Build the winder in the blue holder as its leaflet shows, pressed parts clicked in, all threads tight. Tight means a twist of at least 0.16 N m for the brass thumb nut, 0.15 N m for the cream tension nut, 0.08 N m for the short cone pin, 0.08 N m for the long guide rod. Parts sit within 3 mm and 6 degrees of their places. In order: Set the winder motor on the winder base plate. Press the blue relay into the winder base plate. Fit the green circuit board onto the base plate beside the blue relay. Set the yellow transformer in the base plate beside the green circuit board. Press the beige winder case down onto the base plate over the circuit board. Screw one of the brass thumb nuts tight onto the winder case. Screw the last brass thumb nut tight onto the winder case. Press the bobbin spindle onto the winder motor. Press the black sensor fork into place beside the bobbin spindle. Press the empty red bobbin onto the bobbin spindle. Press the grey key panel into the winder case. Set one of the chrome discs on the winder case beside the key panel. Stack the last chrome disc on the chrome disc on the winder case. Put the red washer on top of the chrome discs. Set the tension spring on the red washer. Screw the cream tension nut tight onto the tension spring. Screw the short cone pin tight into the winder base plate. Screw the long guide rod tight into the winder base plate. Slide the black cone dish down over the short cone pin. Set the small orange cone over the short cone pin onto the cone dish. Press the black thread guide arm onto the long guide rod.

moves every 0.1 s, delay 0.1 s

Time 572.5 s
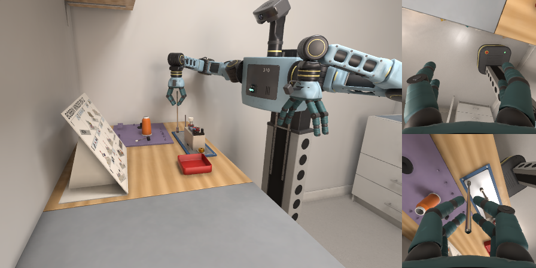C517 R475556576500600500600500496014t519485631i519515631m481514631r481486631e514511641 L582546429500600500449500586112t519566631i519434631m481434631r481566631e655515428

R512499506500422499500e508497507
R510499508500422499500
R508499510500422500500
R506500512500422500500
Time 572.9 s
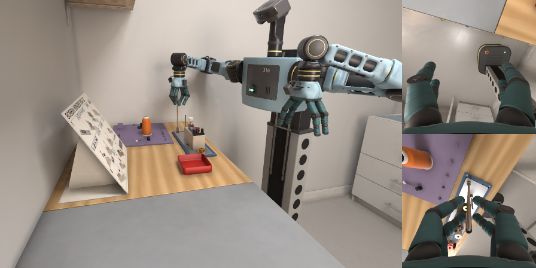C517 R479556578500600500566500575013t519485631i519515631m481515631r481485631e517510643 L582547429500600500449500586112t519566631i519434631m481434631r481566631e655515428

R504500513500422500500
R501500513500422500500
R498499512500422500500
R496499511500422500500
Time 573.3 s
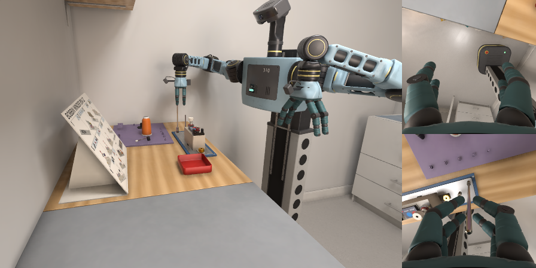C517 R480556582500600500484500599013t519485631i519515631m481515631r481485631e521507645 L582546429500600500449500586112t519566631i519434631m481434631r481566631e655515428

R493499510500422500500e503502502
R492500509500422500500
R490500506500422500500
R489500504501422500500t500506500i500495500m500496500r500504500
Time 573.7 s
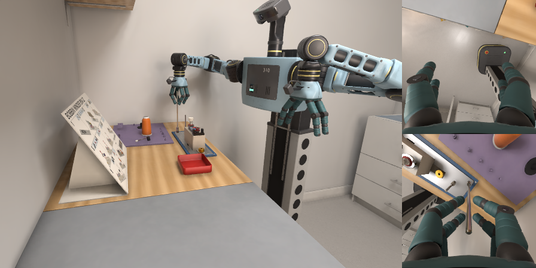C517 R477556585500600500414500550013t519485631i519515631m481515631r481485631e523507646 L582546429500600500449500586112t519566631i519434631m481434631r481566631e655515428

R489499501501422500500
R490499499500430500500t500506500i500495500m500496501
R497499499500471500500t500506499i500495500m500496500r500504500
R504500501500518500500t500501499i500495500m500495500r500504500
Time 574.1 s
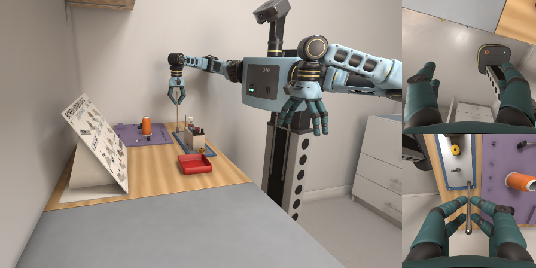C517 R474556585500600500405500469004t519490632i519510631m481511631r481489631e521508645 L582547429500600500449500586112t519566631i519434631m481434631r481566631e655515428

R510500502500556500500i500500499m500494499r500504500
R512500501500572500500i500500499m500495500r500504500
R513500498500577500500i500497499m500499500r500501500e505499503
R512499496500578501500t500505498i500490496m500494497r500506497
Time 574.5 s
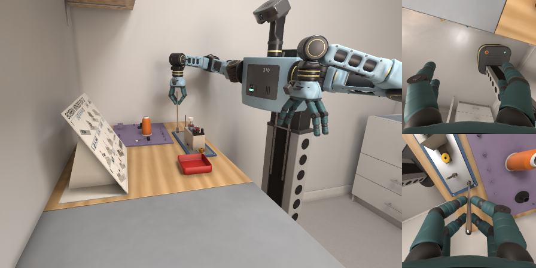C517 R476556586500600500403500523004t519490631i519510631m481506631r481492631e522507646 L582546429500600500449500586112t519566631i519434631m481434631r481566631e655515428

R510499493500578501500t500509496i500484493m500488493r500512494
R509499492500578500500t500511495i500481491m500485492r500515492
R507499490500578500500
R505499489500578500500i500483492
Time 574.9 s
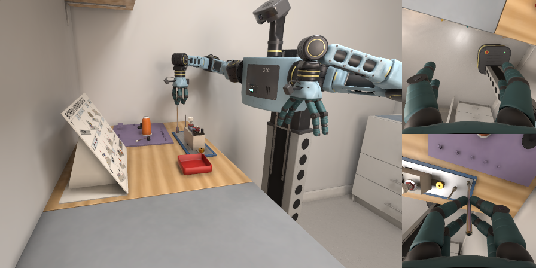C517 R479556583500600501456500590000t518491631i519508631m481505630r481494630e523507646 L582546429500600500449500586112t519566631i519434631m481434631r481566631e655514428

R503499488500578501500
R500499488500578501500
R497499489500579501500
R495499490499579500500
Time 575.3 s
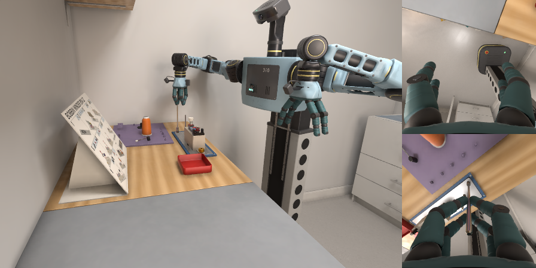C517 R479556579500600501542499591000t518491631i519508631m481505630r481494630e519508644 L582546429500600500449500586112t519566631i519434631m481434631r481566631e655514428

R493499492499578500500
R491499494500578501500
R490499496500578501500
R489499498500578501500
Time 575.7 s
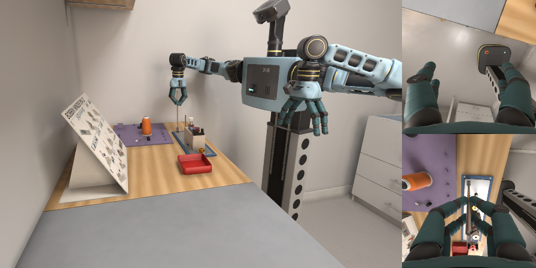C517 R476556577500600500597500525000t518491631i519508631m481505630r481494630e516511642 L582546429500600500449500586112t519566631i519434631m481434631r481566631e655514428

R489499501500578500500
R489499504500578500500
R491499506500578500500
R492499508500578501500
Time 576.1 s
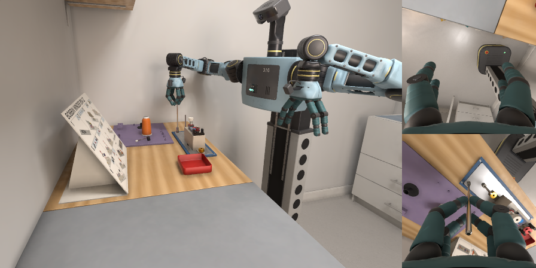C517 R473556578501600500581500441000t518491631i519508631m481505630r481494630e514512641 L582546429500600500449500586112t519566631i519434631m481434631r481566631e655514428

R494499510500578501500
R496499511500575501500
R498499509500554500500
R499499505500530500500
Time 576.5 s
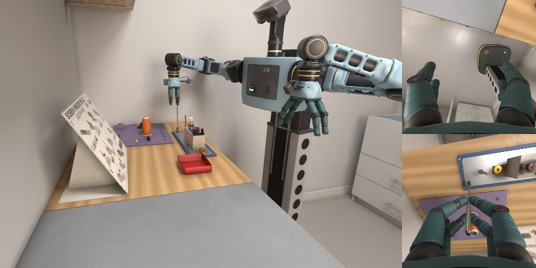C517 R471556581500600500508500400000t518491631i519508631m481505630r481494630e515511642 L582546429500600500449500586112t519566631i519434631m481434631r481566631e655514428

hold
hold
hold
hold
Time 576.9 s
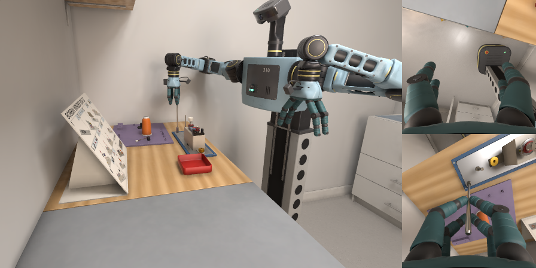C517 R471556581500600500491500400000t518491631i519508631m481505630r481494630e516510642 L582546429500600500449500586112t519566631i519434631m481434631r481566631e655514428

R501499497500475500500t500505498i500491496m500493497r500507497
R502499493500451500500t501500500i500501500m500501500r500501500
R504499490500431500500t500498500i500502500m500502500r500498500
R506499490500424500500t500496500i500504500m500504500r500496500
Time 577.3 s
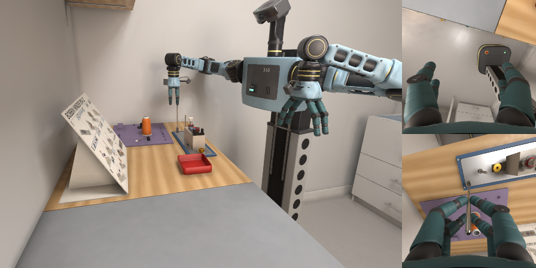C517 R471556580500600500521500402003t519490631i519509632m481506631r481493631e515511642 L582546429500600500449500586112t519566631i519434631m481434631r481566631e655514428

R509499491500422500500t499495500i500506500m500506500r500494500
R511499493500422500500t500495500m500506500r500494500
R513499496500422500500t500498500m500505500
R513500498500422500500i500501499
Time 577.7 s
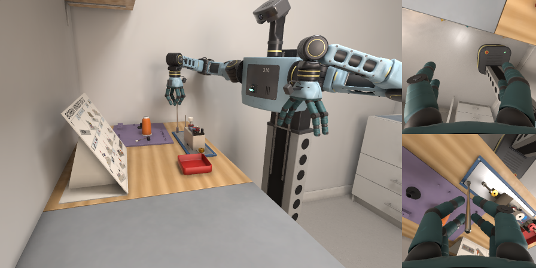C517 R473556577500600500589500454014t518485631i519515632m481512631r481487631e514512641 L582547429500600500449500586112t519566631i519434631m481434631r481566631e655514428

R513500501500422500500
R512500503500422500500m500501500
R512499506500422500500
R510499508500422500500
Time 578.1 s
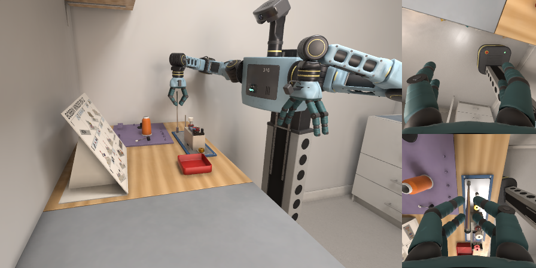C517 R477556577500600501596500529014t518485631i519515631m481514631r481486631e515510642 L582546429500600500449500586112t519566631i519434631m481434631r481566631e655514428

R508499510500422499500
R506500512500422499500e512494507
R504500512500422499500
R501500513500422500500
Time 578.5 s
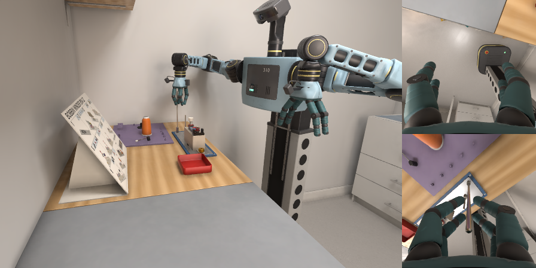C517 R479556580500600500528499596014t518485631i519515631m481514631r481486631e519507644 L582546429500600500449500586112t519566631i519434631m481434631r481566631e655514428

R498499513500422500500
R496499512500422500500
R494499510500422500500
R492500508500422500500
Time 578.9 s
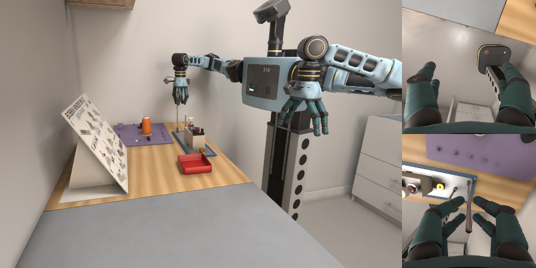C517 R479556584500600501443500582014t518485631i519515631m481514631r481486631e523505646 L582546429500600500449500586112t519566631i519434631m481434631r481566631e655514428

R490500506500422500500
R489500504500422500500t500505500i500496500m500496500r500504500
R489499501500422500500
R490499499500430500500t500505500m500496500
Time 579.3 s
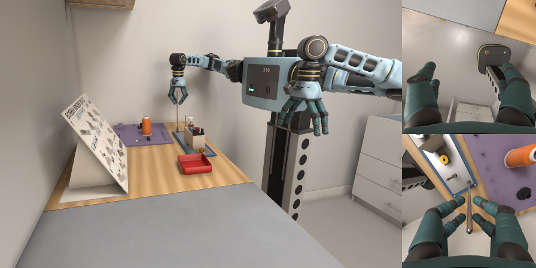C517 R475556586500600500400500508010t518487631i519513631m481513631r481487631e523505646 L582546429500600500449500586112t519566631i519434631m481434631r481566631e655514428

R496499499500471500500t500505500i500496500m500496500r500504500
R504500501500518500500t500505500i500496500m500496500e501503501
R510500502500556500500t500499500m500496501r500504501e506499503
R513500501500572500500t500499499i500501500m500496500r500504500
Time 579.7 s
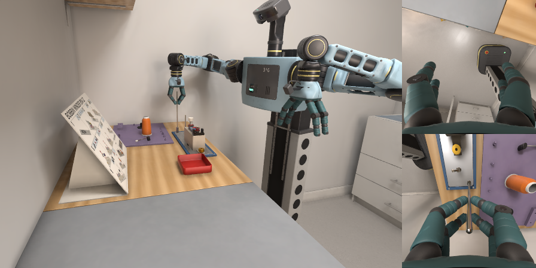C517 R474556586500600500402500482003t518491632i519510631m481508631r481491631e521506645 L582546429500600500449500586112t519566631i519434631m481434631r481566631e655514428

R512500498500577500500m500496500r500504500
R512499496500578500500t500506498i500493497m500495497r500505497
R510499493500578500500t500510496i500487494m500489494r500510494
R509499491500578500500t500513495i500483492m500485491r500514491
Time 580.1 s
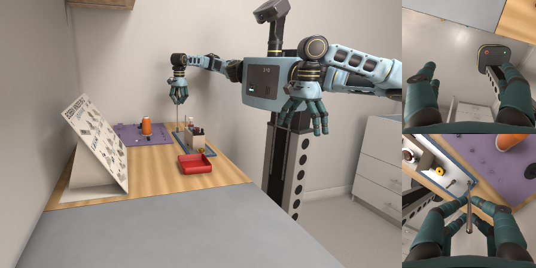C517 R478556585500600500422500563002t518491631i519510631m481506631r481493631e523505646 L582546429500600500449500586112t519566631i519434631m481434631r481566631e655514428

R507500490500578500500m500486492r500514492
R504500489500579501500
R502499489500579501500m500487493r500513494
R499499489500579501500
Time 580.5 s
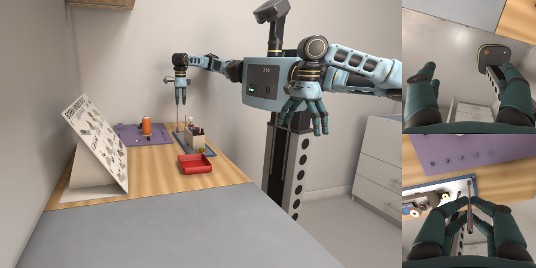C517 R480556581500600500499500600000t518493630i519509630m481505630r481494630e522506645 L582547429500600500449500586112t519566631i519434631m481434631r481566631e655514428

R497499490500578500500
R494499491500578500500
R492499493500578500500
R491499495500578501500
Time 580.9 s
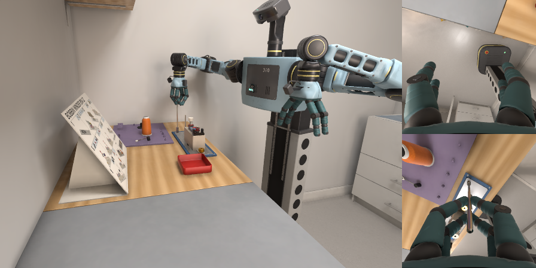C517 R478556577500600501577499564000t518493631i519509630m481505630r481494630e517508643 L582547429500600500449500586112t519566631i519434631m481434631r481566631e655514428

R490499497500578501500
R490499500500578501500
R490499502500579500500
R491499505500579500500
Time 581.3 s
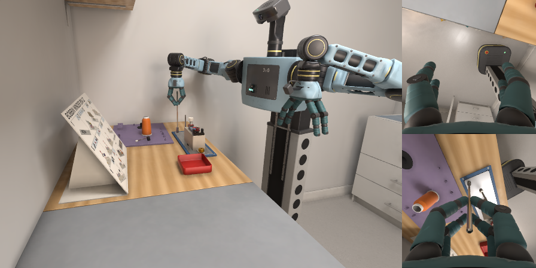C517 R474556577500600500598500481000t518492631i519509630m481505630r481494630e514511641 L582546429500600500449500586112t519566631i519434631m481434631r481566631e655514428

R492499507500578501500
R493499509500578501500
R496499510500578501500
R498499511500574500500
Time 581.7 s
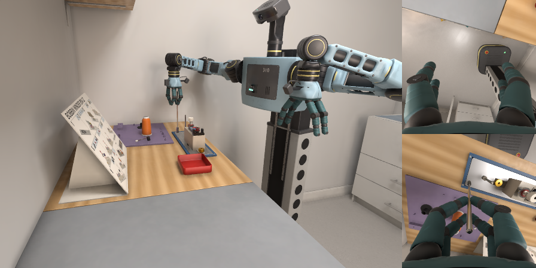C517 R471556579500600500548500412000t518492631i519509630m481505630r481494630e514511641 L582546429500600500449500586112t519566631i519434631m481434631r481566631e655514428

R499499508500554500500
R500499504500530500500
hold
R501499500t501510495i500486494m500488494r500512494
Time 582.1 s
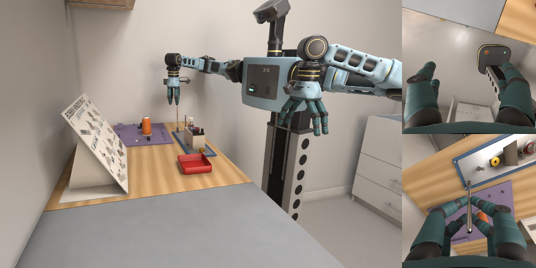C517 R470556582500600501492501400000t518492631i519509630m481505630r481494630e516509642 L582546429500600500449500586112t519566631i519434631m481434631r481566631e655514428

Rt501511495i499485493m500487493r500513493
hold
R502499497500487500500t500506498i500492497m500493497r500507497
R503499493499463500500t499500500i500500499m500500501r500500501
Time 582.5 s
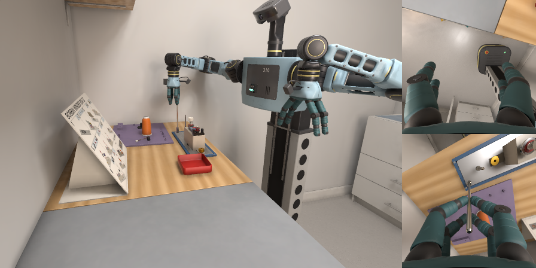C517 R470556582500600501491501400000t519492631i519509631m481505630r481494630e516509642 L582546429500600500449500586112t519566631i519434631m481434631r481566631e655514428

R504499490499441500500t500498500i500502500m500502500r500498500
R506499489499428500500t500496500i500504500m500504500r500496500
R508499490500423500500t500495499i500506500m500506499r500495499
R510500492500422500500t500495499i500503500m500506500r500495500
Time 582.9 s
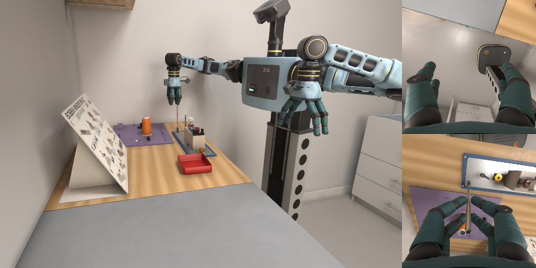C517 R471556579500600500552500414007t518488631i519512631m481508630r481491630e515510641 L582546429500600500449500586112t519566631i519434631m481434631r481566631e655514428

R511500494500422501500t500497500m500505501r500496501
R513500497500422501500r500497501
R513499500500422500500t500500501e503497503
R513499502500422500500t500501500m500501500e505497504
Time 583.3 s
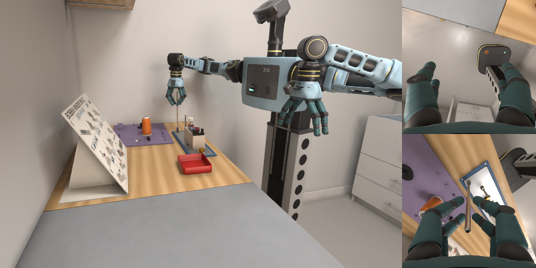C517 R475556576500600500599500486014t518484631i519514631m481514631r481486631e514511641 L582546429500600500449500586112t519566631i519434631m481434631r481566631e655514428

R512499504500422500500i500500501m500501500e508496505
R511500507500422500500
R509500510500422500500
R508500511500422500500
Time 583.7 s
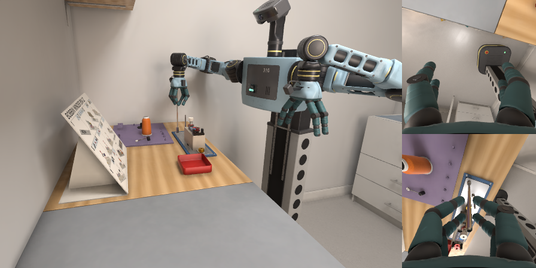C517 R478556578500600500574500568013t518485631i519514631m481514631r481486631e517509643 L582547429500600500449500586112t519566631i519434631m481434631r481566631e655515428

R505499512500422500500
R502499513500422500500
R499499513500422500500
R497500512500422500500e508497504
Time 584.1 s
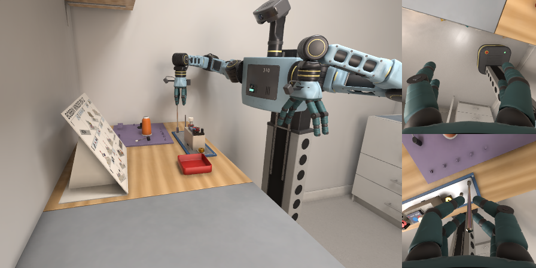C517 R480556581500600500495500600013t518485631i519514632m481515631r481486631e521506645 L582546429500600500449500586112t519566631i519434631m481434631r481566631e655515428

R495500511500422500500e506501504
R493500509500422500500
R491500507500422500500
R489499505500422500500
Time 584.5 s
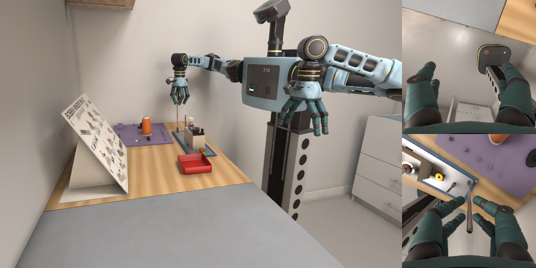C517 R478556585500600500419500559013t518485631i519514632m481515631r481486631e523505646 L582546429500600500449500586112t519566631i519434631m481434631r481566631e655514428

R489499502500422500500t500505500i500494500m500495500r500505500
R489499500500422500500
R493500499500448501500t500505500i500494500m500495500r500505500
R500500501500495501500t500505500i500494499m500495500r500505500
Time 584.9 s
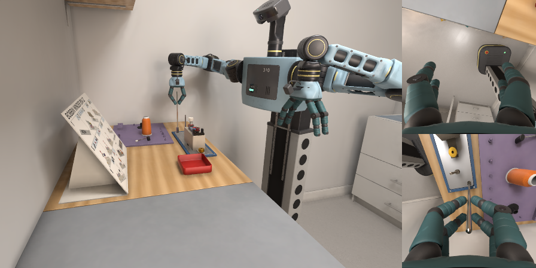C517 R474556585500600500403500476005t518489631i519510632m481511631r481489631e522506645 L582546429500600500449500586112t519566631i519434631m481434631r481566631e655514428

R507500501500540500500t501500500i500499499m500495500r500505500
R512499501500567500500t500501500i500497499m500499500r500501500
R513500499500576500500t500505498i500491496m500494497r500505497
R513500498500578500500t500509496i500484493m500488494r500511494
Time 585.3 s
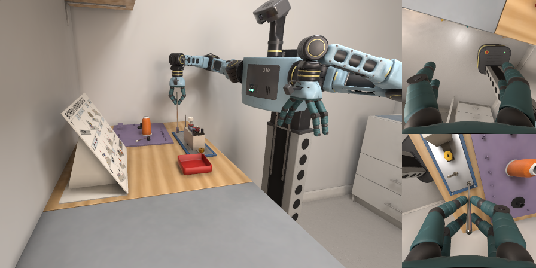C517 R476556585500600500401500513003t519490631i519510632m481508631r481493631e522506645 L582546429500600500449500586112t519566631i519434631m481434631r481566631e655514428

R512500495500578500500t500511495i500481491m500485492r500515492e502501502
R511499493500578500500r500513493
R509499491500578500500
R507499489499578500500
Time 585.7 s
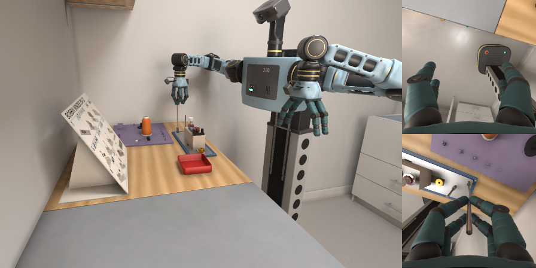C517 R479556583500600500447500585000t519492631i519508631m481506630r481494630e523505646 L582546429500600500449500586112t519566631i519434631m481434631r481566631e655514428

R504499488499578500500i500483491
R502499488500578500500
R499499488500578500500
R497499489500578500500
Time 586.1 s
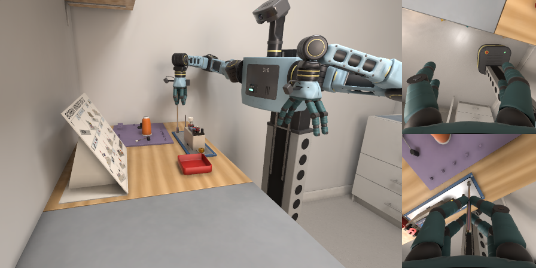C517 R479556580500600500532500595000t519492631i519508631m481506630r481494630e521506645 L582546429500600500449500586112t519566631i519434631m481434631r481566631e655514428

R494499490500578500500
R493499492499578500500
R491499494500578500500
R490499496500578500500
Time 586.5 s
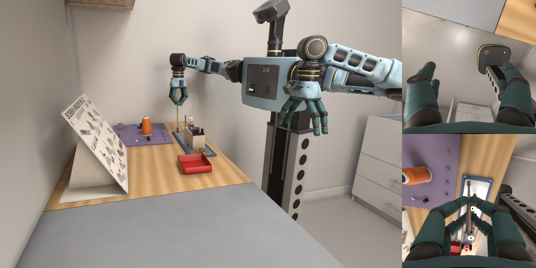C517 R477556577500600500594500535000t519492631i519508631m481506630r481494630e516509642 L582546429500600500449500586112t519566631i519434631m481434631r481566631e655514428

R489499499500578500500
R490499501500578500500
R490499504500578501500
R491498506500578501500
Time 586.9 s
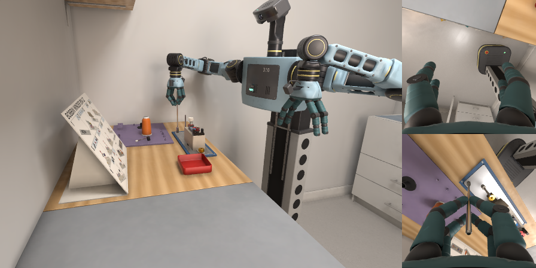C517 R473556577500600500592500460000t519492631i519508631m481506630r481494630e514511641 L582546429500600500449500586112t519566631i519434631m481434631r481566631e655514428

R493498508500578501500
R495499510500578500500
R498499510500565500500
R499498506500542500500
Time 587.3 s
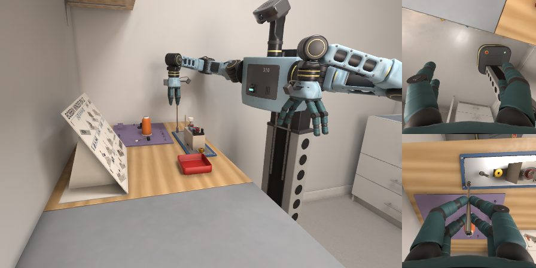C517 R471556580500600500517500401000t519492631i519508631m481506630r481494630e515510642 L582546429500600500449500586112t519566631i519434631m481434631r481566631e655514428

R500498503
hold
Rt500509496i501486494m500489495r500511495
Ri501484493m500488494r500512494
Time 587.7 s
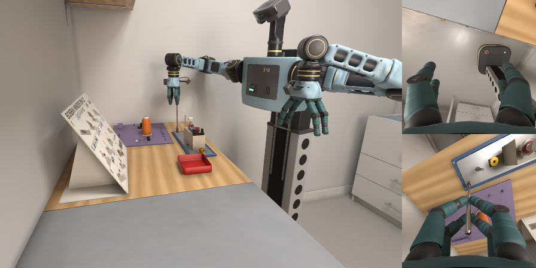C517 R471556581500600500491500400000t519492631i519508631m481506630r481494630e516509642 L582546429500600500449500586112t519566631i519434631m481434631r481566631e655514428

R501499500499496500500t500508496i501487494m500490495r500510495
R501499497499475500500t500503499i500496498m500497498r500503498
R502499494499451500500t500499500i500501500m500501500r500499500
R504499491500433500500t500497500i500503500m500503500r500497500
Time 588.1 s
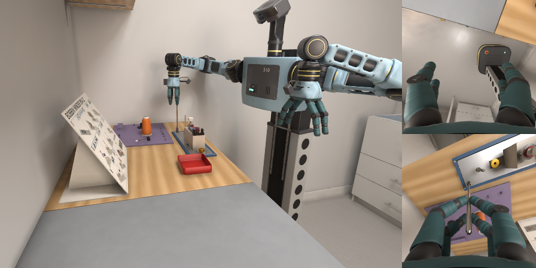C517 R471556581500600500504500400001t519491631i519509632m481506630r481494630e516509642 L582546429500600500449500586112t519566631i519434631m481434631r481566631e655514428

R506499491500425501500t500495500i500505499m500505500r500495500
R509499492500423501500t500494500i500506499m500506500r500494500
R511499493500422501500t500497500i500504500r500495501
R512500496500422500500i500502500m500504501r500496501
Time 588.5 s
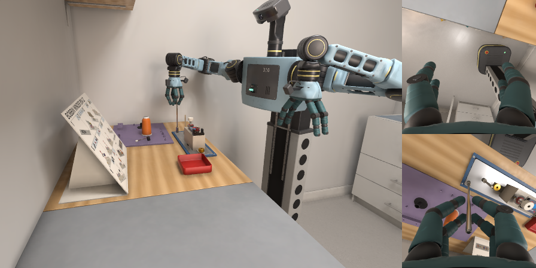C517 R472556578500600499577500436012t519485631i519514631m481512630r481489630e514511641 L582547429500600500449500586112t519566631i519434631m481434631r481566631e655514428

R513500498500422500500
R513500501500422500500e504497503
R513499503500422501500m500501500e507497505
R511499506500422501500
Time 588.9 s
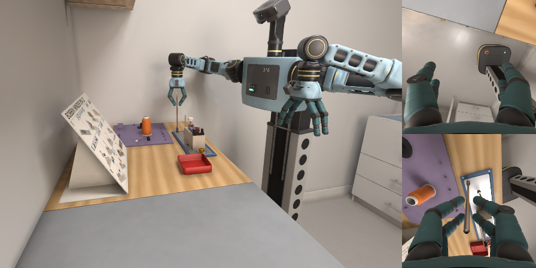C517 R476556577500600499598500519013t519485631i519515631m481514631r481486631e515510642 L582547429500600500449500586112t519566631i519434631m481434631r481566631e655514428

R510499508500422501500
R508500510500422500500
R506500511500422500500
R504500512500422500500
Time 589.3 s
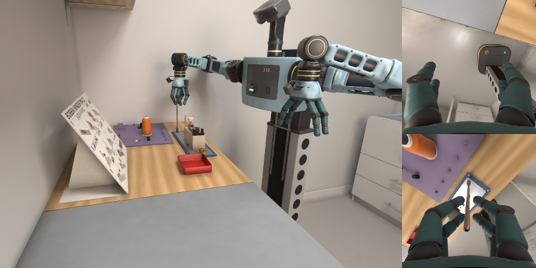C517 R479556579500600500548500588013t519485631i519515631m481515631r481486631e519508644 L582546429500600500449500586112t519566631i519434631m481434631r481566631e655514428

R501500513500422501500
R499499513500422501500
R496499512500422501500
R494499510500422500500
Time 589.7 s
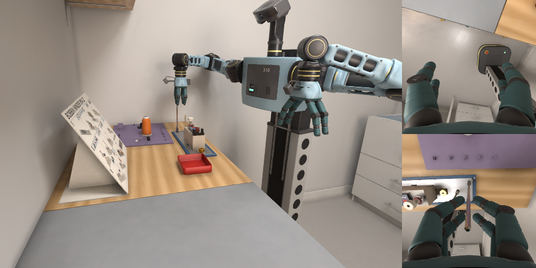C517 R479556583500600499462500593013t519485631i519515631m481515631r481486631e523505646 L582546429500600500449500586112t519566631i519434631m481434631r481566631e655514428

R491500508500422500500
R490500506500422500500
R489500504500422501500t500505500i500495500m500495500r500505500
R489500501500422501500
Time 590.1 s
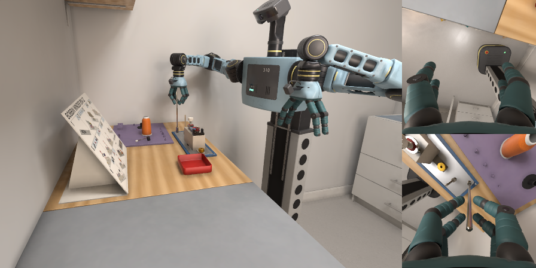C517 R476556585500600499405501530013t519485631i519515631m481515631r481486631e524505646 L582546429500600500449500586112t519566631i519434631m481434631r481566631e655514428

R490499499500430501500t500505500i500495500m500495500r500505500
R496499500500471501500t500505500i500495500m500495500r500505500e495507498
R504499501500518500500t500505500i500500499m500495500r500505500e502501501
R510500502500556500500t500501500m500495500r500505500e506499503
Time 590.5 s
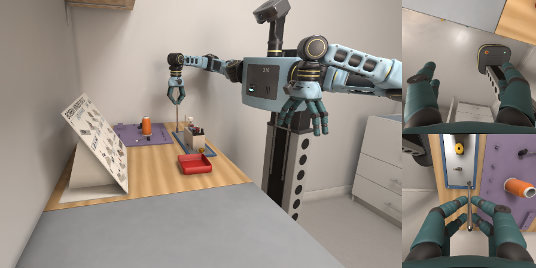C517 R473556586500600499405500468003t519491631i519510632m481509631r481492631e522506645 L582546429500600500449500586112t519566631i519434631m481434631r481566631e655514428

R513500501500572500500t500503498i500494497m500497498r500503498e507494502
R512499498500577500500t500506497i500486495m500491495r500509495e505496502
R512499495500578500500t500510495i500481493m500486492r500514492
R511499493500578499500t500511495i500483493
